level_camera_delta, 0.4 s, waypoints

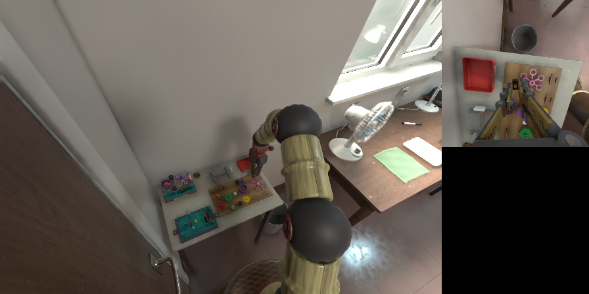R 190 908 624, 0 100 0, 53 0 -85, 13. Camera 976, 0 74 67, 100 0 0

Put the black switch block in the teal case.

R384475382499508500487
